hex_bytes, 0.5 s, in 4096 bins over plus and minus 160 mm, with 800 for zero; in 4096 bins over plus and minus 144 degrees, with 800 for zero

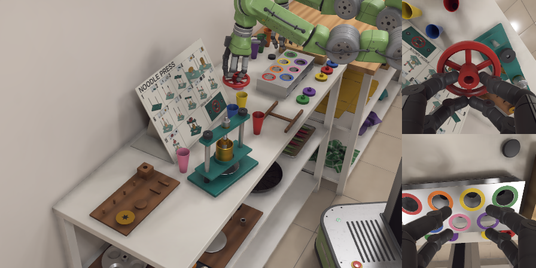R 362 1067 1989, 14 98 -10, 57 0 82, 45, tips 18 -31 146, 18 31 147, -18 31 147, -18 -31 147. L 111 908 1474, -17 99 -4, 22 0 -97, 23, tips 18 19 147, 18 -20 146, -18 -8 143, -18 7 142. Base. Camera 1216, 1 62 79, 100 -1 0

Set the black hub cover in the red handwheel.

800800800800800800A46800800800800800800800800800800800800800800800800800800F008008008008008008008008008008008008006C54D8828
